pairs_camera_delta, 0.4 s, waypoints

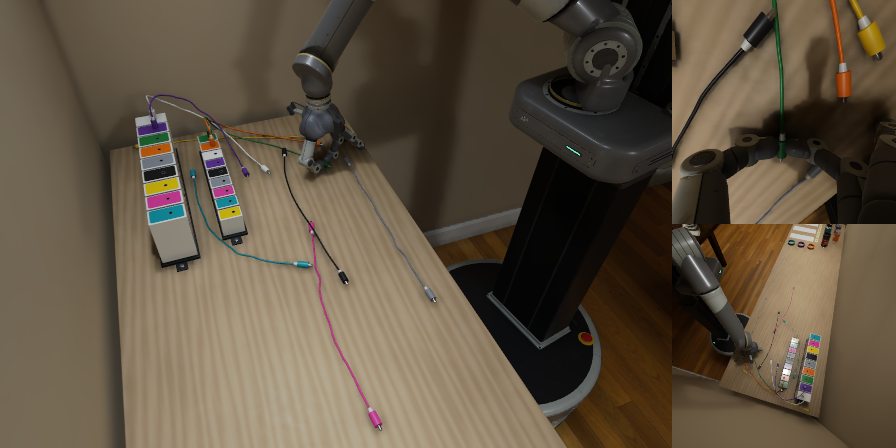R -30 -156 1311, 6 74 67, 63 -55 54, 5, tips 0 -18 156, 30 119 162, 0 11 158, -30 118 163. Base. Camera 813, 0 -71 -70

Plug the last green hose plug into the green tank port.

position x=+0 y=-26 z=-26 rotation rx=-0.6 ry=-0.2 rz=+0.1 grip=-5 thumb thumb_x=+0 thumb_y=+21 thumb_z=-13 index index_x=+0 index_y=-15 index_z=+10 middle middle_x=+0 middle_y=-32 middle_z=-24 ring ring_x=+0 ring_y=-13 ring_z=+8 | base forward=+0 left=+0 turn_left=+0.0
